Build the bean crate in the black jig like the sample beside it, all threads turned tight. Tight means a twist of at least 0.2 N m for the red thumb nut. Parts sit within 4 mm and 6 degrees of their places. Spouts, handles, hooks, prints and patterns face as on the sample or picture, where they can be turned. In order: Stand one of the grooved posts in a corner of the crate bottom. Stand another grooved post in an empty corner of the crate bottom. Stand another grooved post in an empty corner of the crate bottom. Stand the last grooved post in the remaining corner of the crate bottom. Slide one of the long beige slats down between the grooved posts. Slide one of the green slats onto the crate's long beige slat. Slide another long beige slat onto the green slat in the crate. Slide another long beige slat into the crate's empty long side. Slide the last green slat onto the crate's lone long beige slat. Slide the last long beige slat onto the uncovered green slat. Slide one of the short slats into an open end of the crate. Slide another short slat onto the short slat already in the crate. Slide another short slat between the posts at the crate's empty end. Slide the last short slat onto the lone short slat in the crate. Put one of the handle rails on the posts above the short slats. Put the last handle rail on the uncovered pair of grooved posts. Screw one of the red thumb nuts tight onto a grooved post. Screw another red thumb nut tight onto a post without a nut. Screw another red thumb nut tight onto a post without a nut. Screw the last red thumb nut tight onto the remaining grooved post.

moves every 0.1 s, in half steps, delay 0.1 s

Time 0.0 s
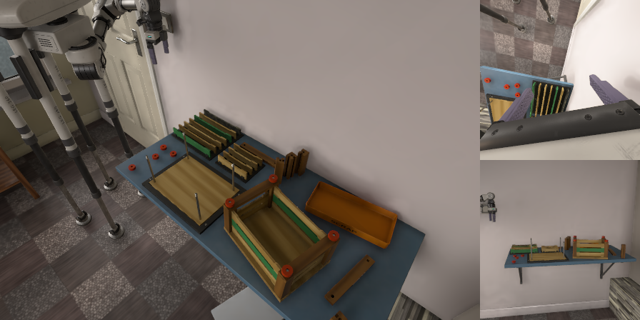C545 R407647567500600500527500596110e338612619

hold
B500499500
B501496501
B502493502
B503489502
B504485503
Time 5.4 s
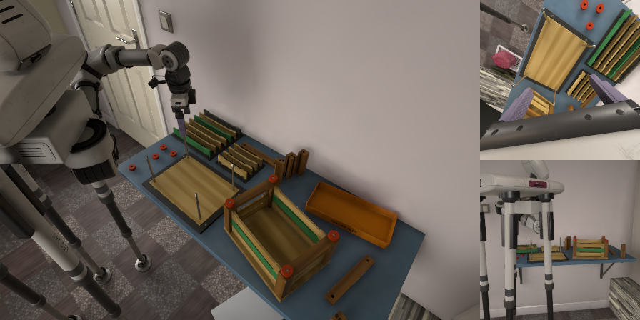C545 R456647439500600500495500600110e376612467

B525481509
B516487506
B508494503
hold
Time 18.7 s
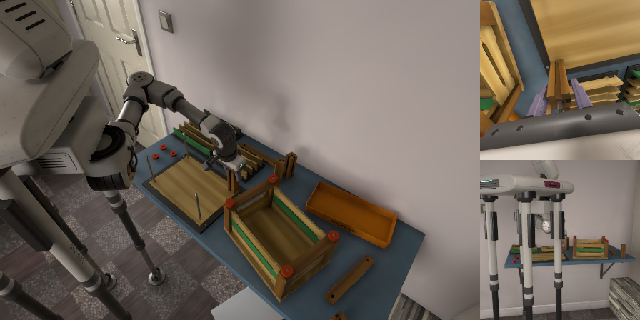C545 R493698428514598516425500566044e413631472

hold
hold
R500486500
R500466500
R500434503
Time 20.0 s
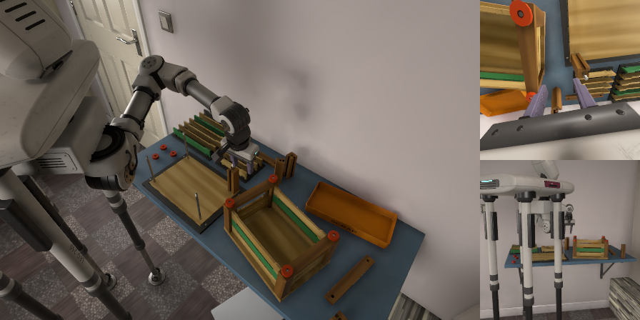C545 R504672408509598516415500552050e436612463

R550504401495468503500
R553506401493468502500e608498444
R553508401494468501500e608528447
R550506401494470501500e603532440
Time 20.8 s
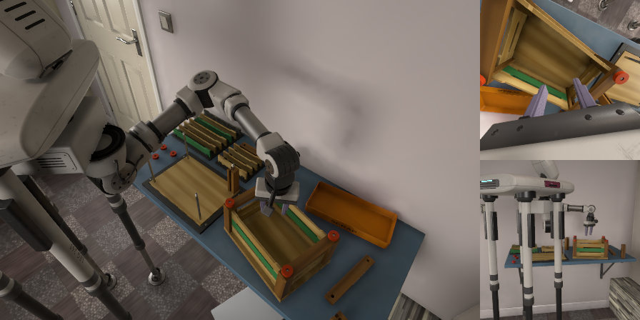C545 R526674367500599511400499508050e477614436

R553506401494468498500
R553506401494468498500
R553506401494468498500
R553506401494468498500
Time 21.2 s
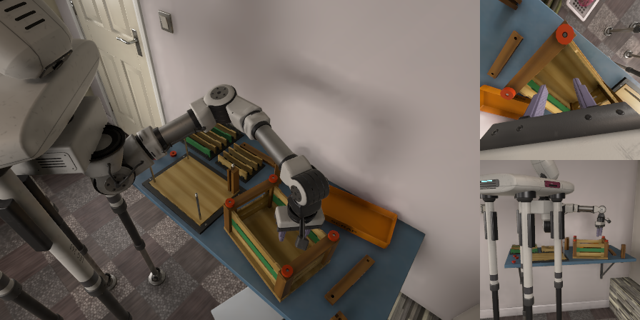C545 R537676346498600507401499484050e489616418

R554506402494470498500
R554506402494470498500
R554508402494468498500
R553510404495468496500
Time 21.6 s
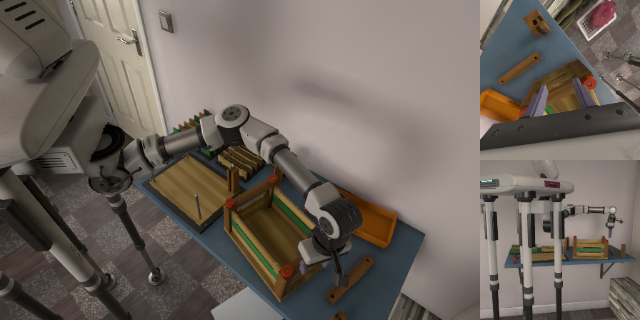C545 R548677325498600503407499462050e497619396

R553518407495470496500
R549530411495476496500
R545542423497482497500
R531544450498490496500
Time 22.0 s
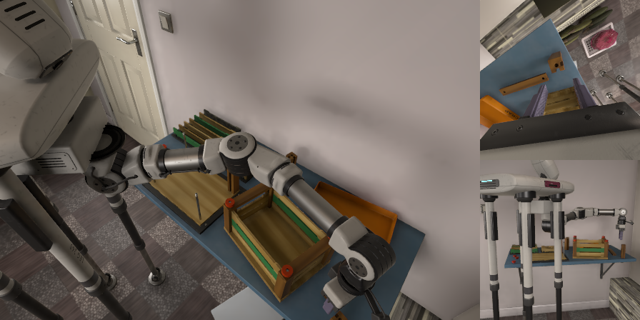C545 R558683307498600500416499446050e499626374

R516538477500496497500
R507522495
hold
hold
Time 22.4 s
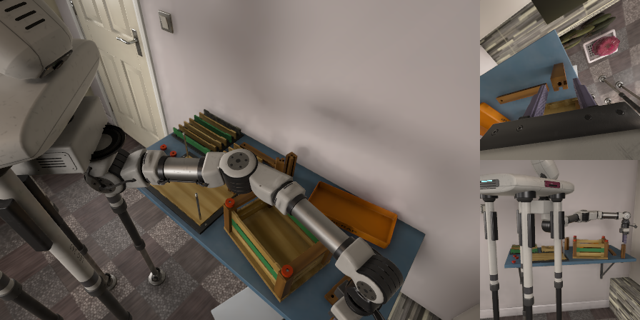C545 R560688303499600500417499444050e499629369

hold
R501514506
R501530508
R499552507
R500562503
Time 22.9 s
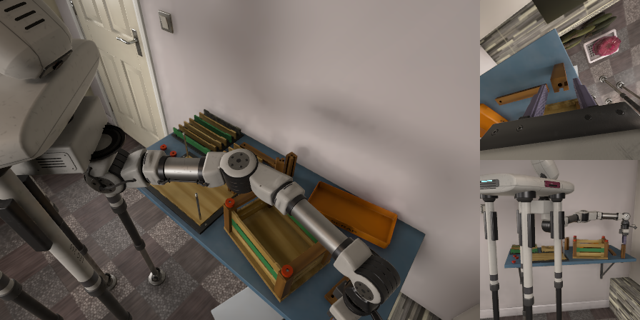C545 R560692304500600500417500444050e500632371

R500554500
R500536500
R500516500
R499506502
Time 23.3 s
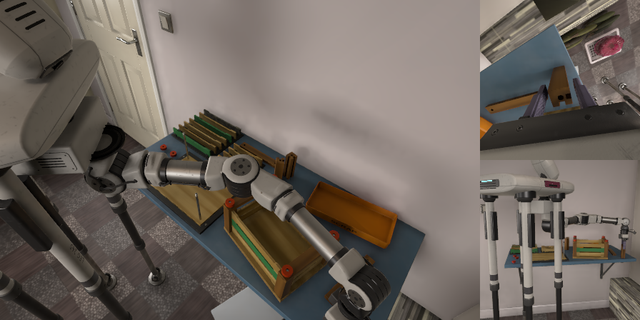C545 R560702305500600500417499444050e500636371

hold
R500500500501500498460
R500500500501500498460
R500500500500500500460
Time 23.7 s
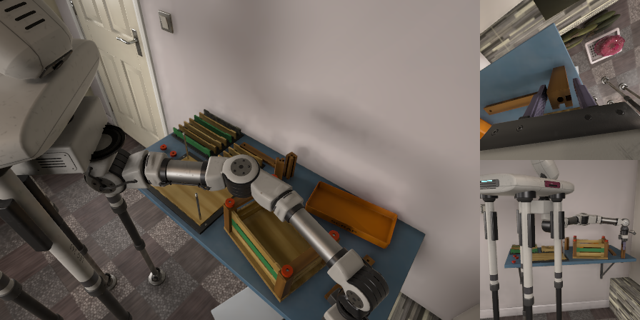C545 R560702305500600500417500444050e500636371

hold
R500500500500500500460
R500500500500500500468
hold
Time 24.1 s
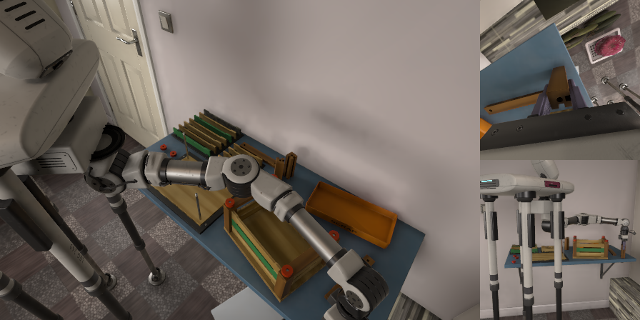C545 R560702305500600500417500444031e500636371

hold
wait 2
R500486500
R500468500
R500440500
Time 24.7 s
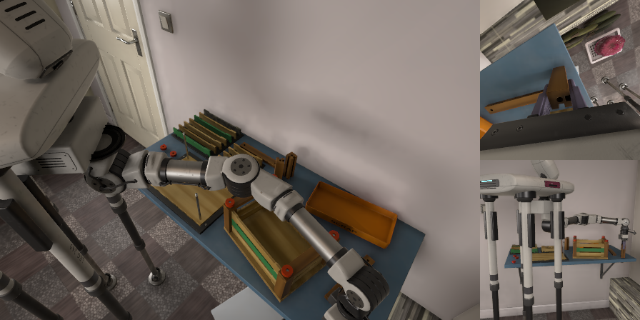C545 R560700305500600500417500444031e500634371

R500418500
R501400498
R498396499
R498394499
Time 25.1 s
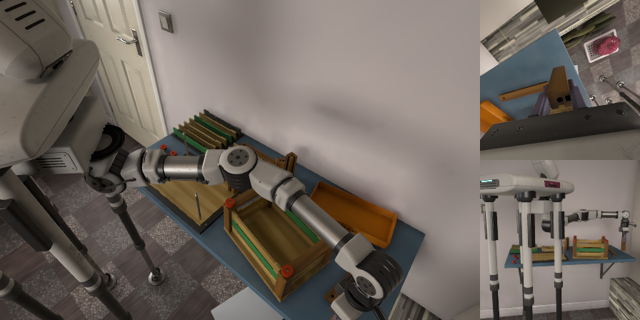C545 R560680305500600500417500444031e499625370

R500394500
R500396500
R498404499
R500426500
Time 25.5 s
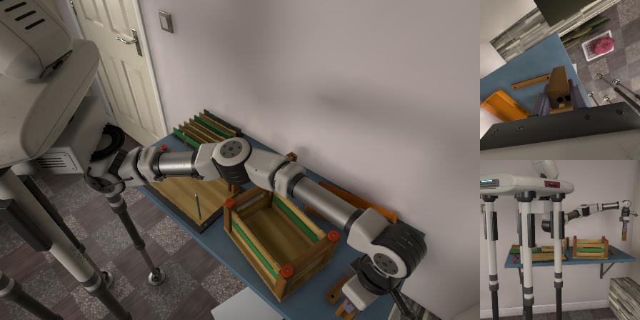C545 R560659305500600500417500444031e496616365

R500452500
R500478500
hold
hold
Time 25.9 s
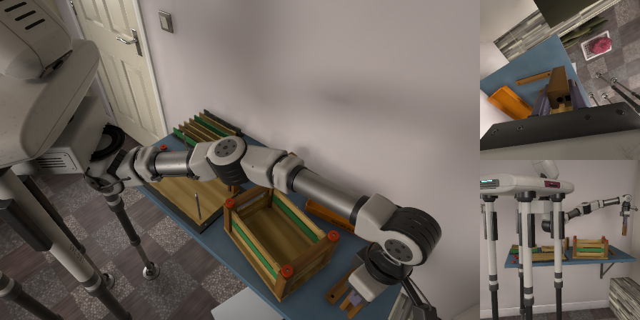C545 R560652305500600500417500444031e494613363

hold
B498502504
B492506517
B484512535
B477518551
